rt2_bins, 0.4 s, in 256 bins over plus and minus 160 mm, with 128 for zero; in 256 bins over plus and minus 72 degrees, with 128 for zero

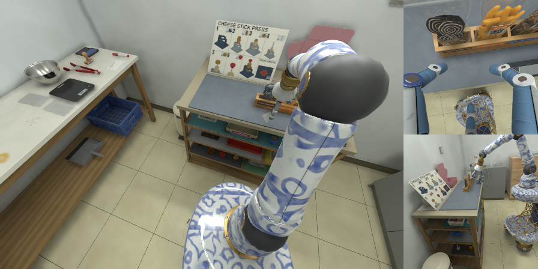R 564 -176 929, 33 -18 -93, -79 -58 -18, 105, tips 0 -56 146, 41 24 147, -67 39 147. Base. Camera 12 154 1437, 58 2 -82, 4 -100 0

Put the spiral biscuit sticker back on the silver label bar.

0 129 125 128 128 128 128 89 128 132 128 123 125 121 128 128 128 128 128 128
